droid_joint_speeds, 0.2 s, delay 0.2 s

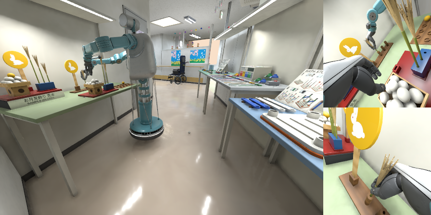R joints 69 -3 -59 38 44 -44 39, 672 37 864, -3 38 -93, 100 8 0, 0, tips 15 38 124, 21 51 125, 4 53 125. L joints 63 72 -65 119 74 -51 6, 457 265 937, 0 0 -100, -77 64 0, 24, tips 15 -27 124, 21 -66 125, 4 -66 125. Torso joints 307. Base. Camera -214 1410 1036, 0 -93 -37, -100 0 -1

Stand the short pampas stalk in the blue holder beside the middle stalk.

[0.20, 0.19, -0.15, 0.43, 0.11, -0.31, 0.27, 1.00, 0.000, 0.000, 0.000, 0.000, 0.000, 0.000, 0.000, 0.000, 0.000, 0.00, 0.00, 0.00, 0.00, 0.00, 0.00, 0.00, 0.75, 0.000, 0.000, 0.000, 0.000, 0.000, 0.000, 0.000, 0.000, 0.000, -0.002, 0.000, 0.000, 0.00]
